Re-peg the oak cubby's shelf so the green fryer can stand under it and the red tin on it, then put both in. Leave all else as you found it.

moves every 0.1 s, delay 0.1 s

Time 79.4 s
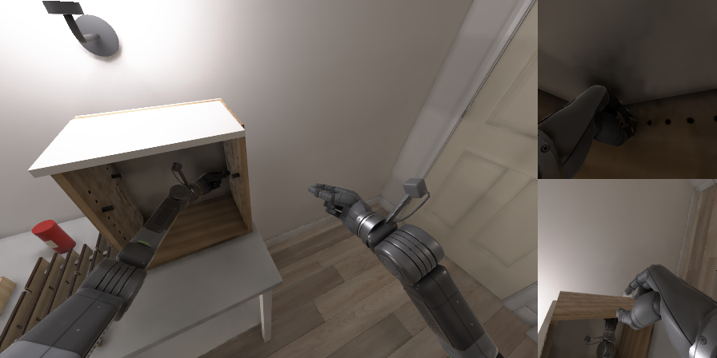C539 R531583342418500557552543574016t515525624i515569625m506543574r490541566l479539559e599625256 L457625415589500546542457420000t515465624i516444625m506456571r490459563l479461557e422608294 E500538

Lm500500497r500500497l500500498
Lm500500497r500500497l500500498
hold
Lm500500497r500499498l500499498
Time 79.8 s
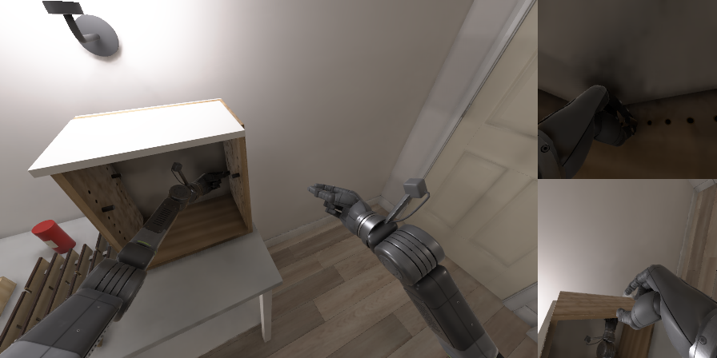C539 R531583342418500557552543574016t515525624i515569625m506543574r490541566l479539559e599625256 L457625415589500546542457420000t515465624i516444625m506456567r491460559l479461553e422609294 E500538

hold
hold
L495498497m500499498r499499499l500499499
L491498496
L487499495
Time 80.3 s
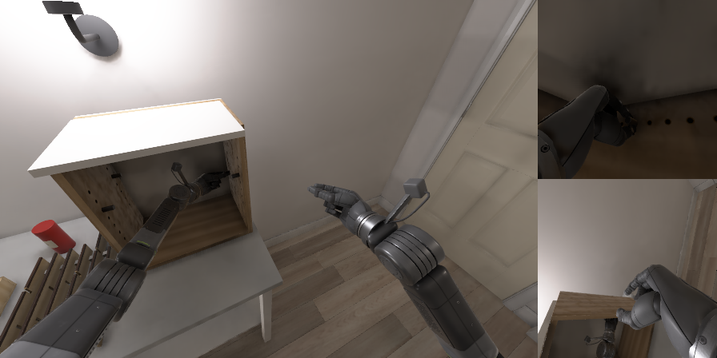C539 R531583342418500557552543574016t515525624i515569625m506543574r490541566l479539559e598625256 L457625415589500546542458420001t515465624i516443625m507455564r490458557l479459552e421609294 E500538

L483499494r500499499l500499499
L481497493
L480493492
L490482495
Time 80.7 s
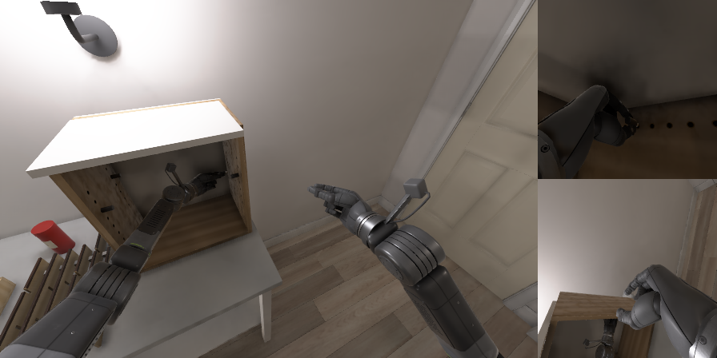C539 R530583342418500557552543574016t515525624i515569625m506543574r490541566l479539559e598625256 L451624413589500547542458420001t514465624i516444625m507455563r490457556l478458551e419609293 E500538

L499470498e482490499
L504460500e480485501
L504459499e481484502
L503460498
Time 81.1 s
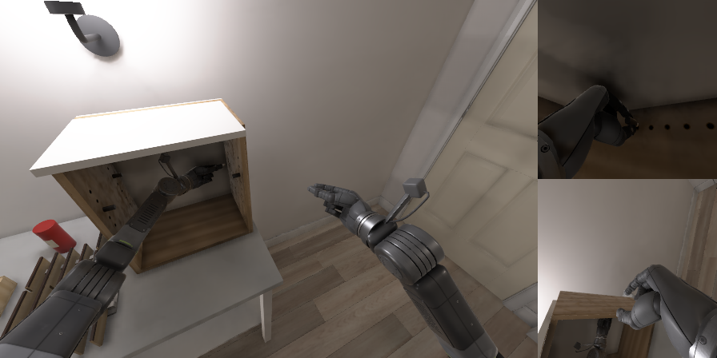C538 R531583342418500557552543574016t515525624i515569625m506543574r490541566l479539559e599625256 L451613413589500547542458420001t514465624i516443625m507455563r490457556l478458551e412606292 E500538

L503466498
L505476500
L507486502
L506494502t506470486
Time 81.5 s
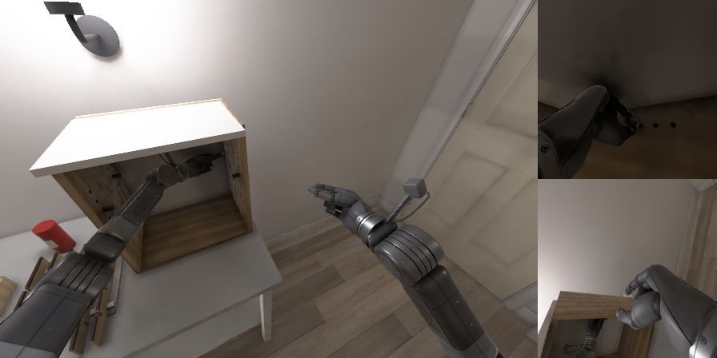C538 R531583342418500557552542574016t515525624i515569625m506543574r490541566l479539559e599625256 L453601413589500546542458420001t514465624i516443625m507455563r490457556l478458551e408601293 E500538

hold
hold
L500499498
hold
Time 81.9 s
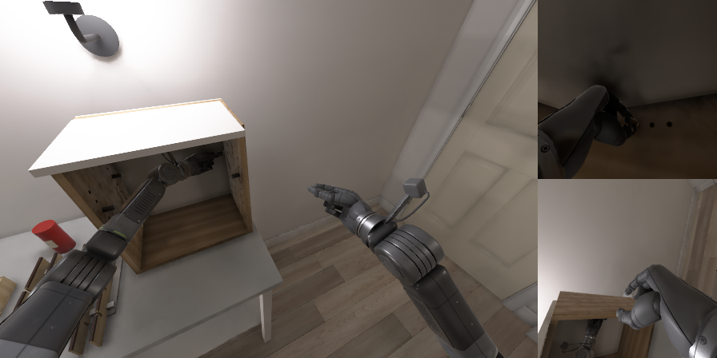C538 R531583342418500557552542574016t515525624i515569625m506543574r490541566l479539559e599625256 L454601413589500546542458420001t515465624i516443625m507455563r490457556l478458551e409600294 E500538

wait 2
L501500499
hold
L502500500
L502500501
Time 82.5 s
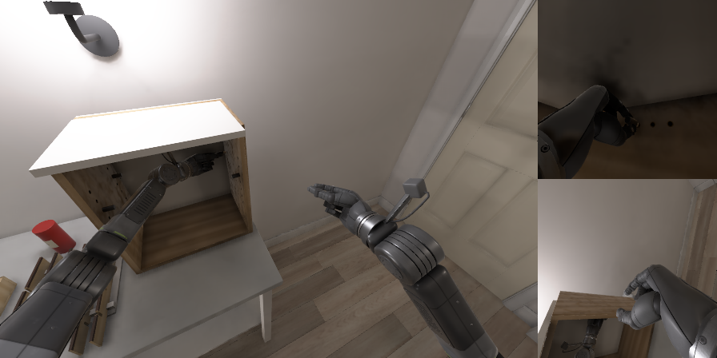C538 R531583342418500557552543574016t515525624i515569625m506543574r490541566l479539559e599625256 L454601413589500546542458420001t515465624i516443625m507455563r490457556l478458551e409601294 E500538

L503500501
L503499500
L504498500
L505497500
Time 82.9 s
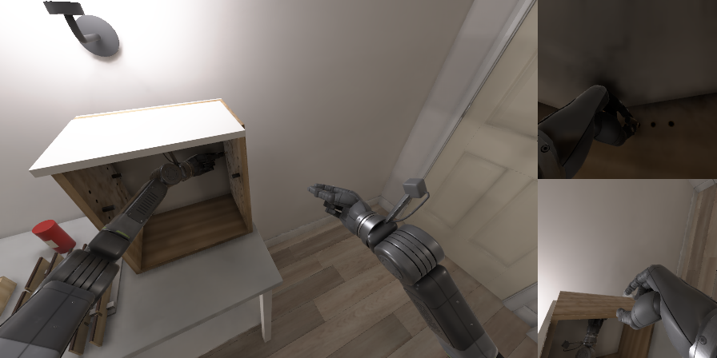C538 R531583342418500557552543574016t515525624i515569625m506543574r490541566l479539559e599625256 L455602414589500546542457420001t515465624i516443625m507455563r490457556l478458551e410601295 E500538

L506498500
hold
hold
hold
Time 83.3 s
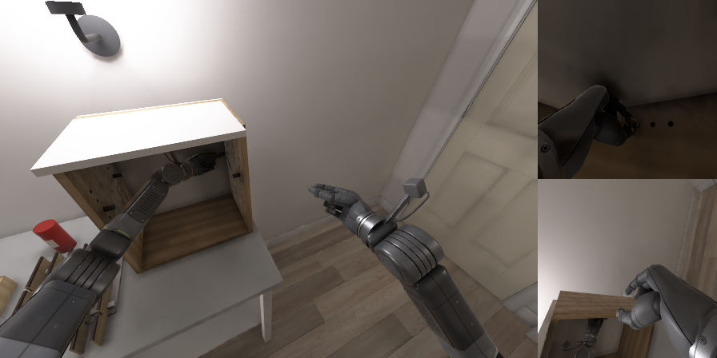C538 R531583342418500557552542574016t515525624i515569625m506543574r490541566l479539559e599625257 L455601414588500547542458420001t515465624i516443625m507455563r490457556l478458551e411601295 E500538

L503498498
L500498497
L499497496
L498497496
L497497496
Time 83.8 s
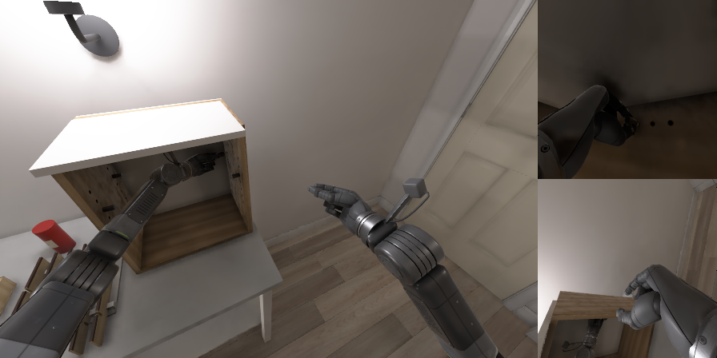C538 R531583342418500557552543574016t515525624i515569625m506543574r490541566l479539559e599625256 L455601414589500546542458420001t515465624i516443625m507455563r490457556l478458551e409601294 E500538

hold
hold
hold
hold
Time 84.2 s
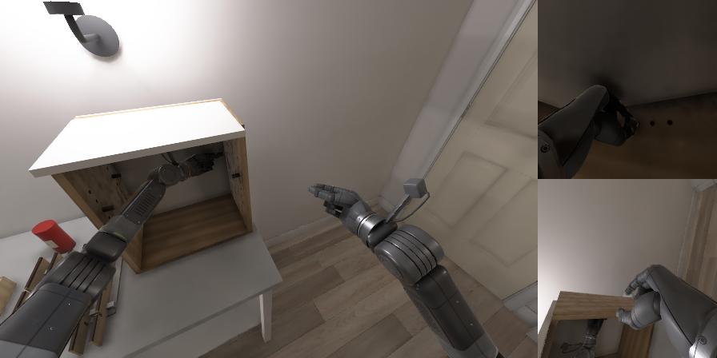C538 R531583342418500557552542574016t515525624i515569625m506543574r490541566l479539559e599625256 L454601413589500546542458420001t515465624i516443625m507455563r490457556l478458551e408601294 E500538

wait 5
L500498499
hold
hold
hold
L501499498
L502499499
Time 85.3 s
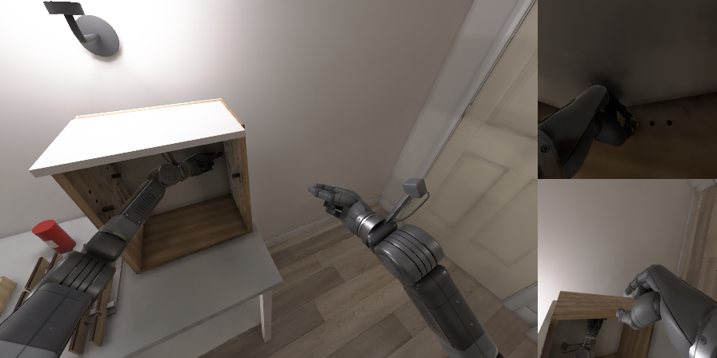C538 R531583342418500557552542574016t515525624i515569625m506543574r490541566l479539559e599625256 L454601413589500546542458420001t515465624i516443625m507455563r490457556l478458551e408601294 E500538

L502500500
L502500501
L503500501
L503499500
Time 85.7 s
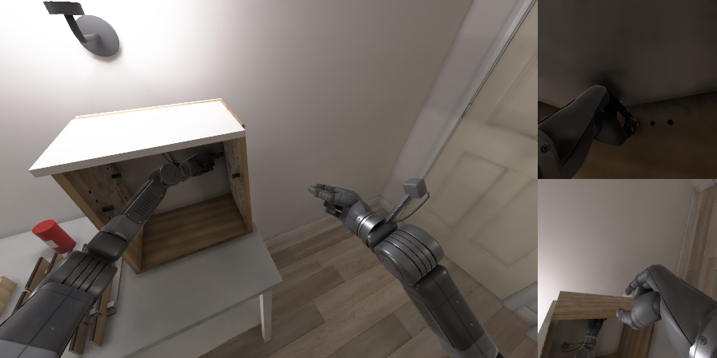C538 R531583342418500557552542574016t515525624i515569625m506543574r490541566l479539559e599625256 L455601413589500546542458420001t515465624i516443625m507455563r490457556l478458551e409601294 E500538

L503499500
L504498501
L506497502
hold
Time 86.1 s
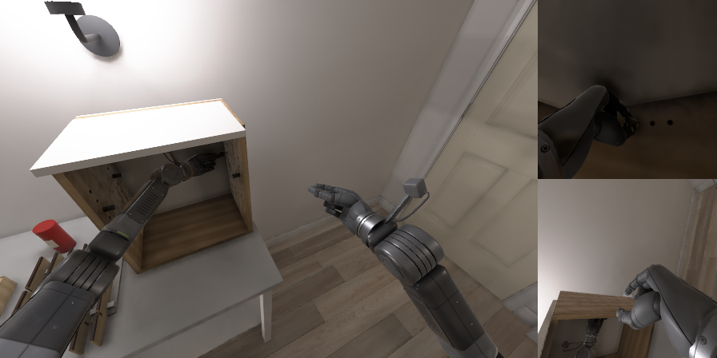C538 R531583342418500557552542574016t515525624i515569625m506543574r490541566l479539559e599625257 L456601414589499546542458420001t515465624i516443625m507455563r490457556l478458551e410601295 E500538

hold
hold
L505498499
L507498499
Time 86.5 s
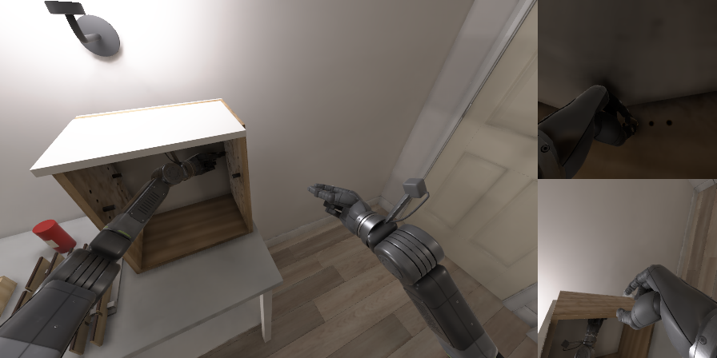C538 R531583342418500557552542574016t515525624i515569625m506543574r490541566l479539559e599625256 L456601414589500546542457420001t515465624i516443625m507455563r490457556l478458551e411601295 E500538

L509498500
L511498501
L512497501
L512497501
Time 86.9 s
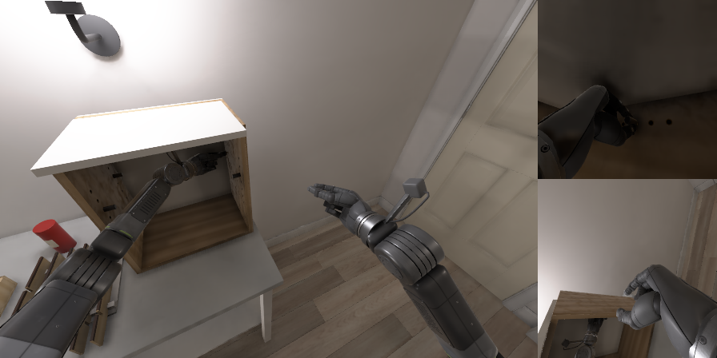C538 R531582342418500557552542574016t515525624i515569625m506543574r490541566l479539559e599625257 L457601415588500547542457420001t515465624i516443625m507455563r490457556l478458551e411601295 E500538

hold
hold
hold
L512497501t506467484i507534481
L514497502i507535480
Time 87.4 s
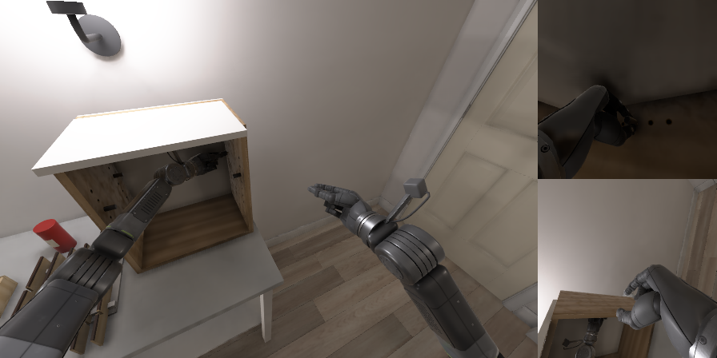C538 R531582342418500557552542574016t515525624i515569625m506543574r490541566l479539559e600625256 L458601415588500547542457420000t515464624i516443625m507455563r490457556l478458551e412601296 E500538

L516497502t506466483
L517497503t505466483
L519497503
L520496503
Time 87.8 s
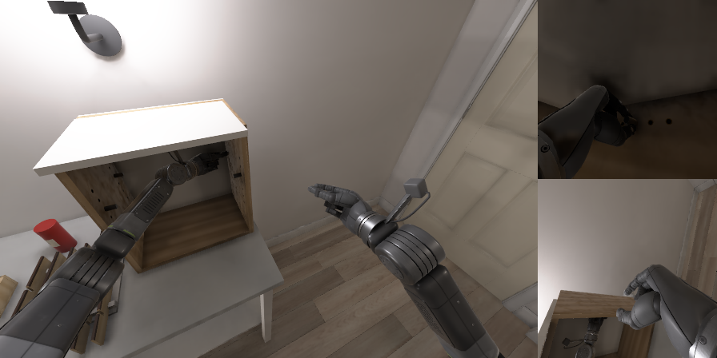C538 R531582342418500557552542574016t515525624i515569625m506543574r490541566l479539559e601625257 L459601415588500547543457420000t515464623i516443625m507455563r490457556l478458551e413601296 E500538

L519496503
Lt507475487i506530482
hold
hold
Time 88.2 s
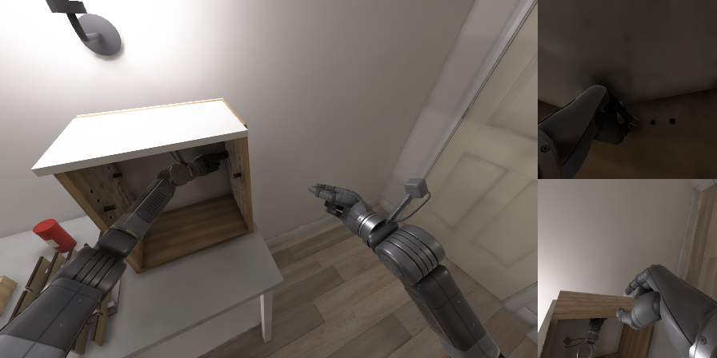C538 R532582342418500557552542574016t515525624i515569625m506543574r490541566l479539559e601625256 L460603415588501548543457421000t510455620i517450623m507455563r490457556l478458551e414601296 E500538

Lt509475486i506529482
hold
Li506529482
L503498498500500500500t509475487
Lt509476487
Lt509476486i507529482
Lt509476486
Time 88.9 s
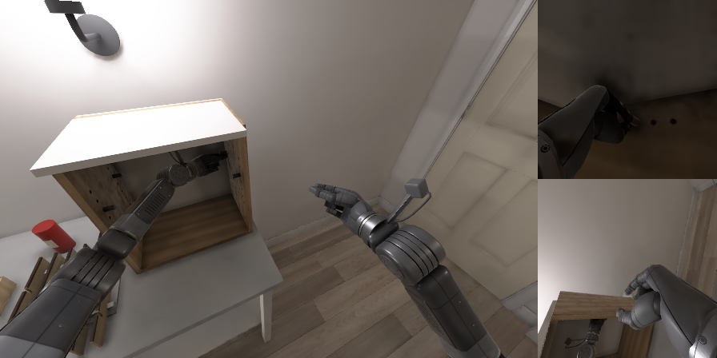C538 R531583342418500557552542574016t515525624i515569625m506543574r490541566l479539559e600625256 L458603415588501548544457421000t510454620i518451623m507455563r490457556l478458551e413601295 E500538

Lt509482488i507524484
Lt508485490i506518488
L501495499t507491494i505512493m500501501r500500501l500501501
L500497499t505508502i502494503m500501505r500501502l501501503
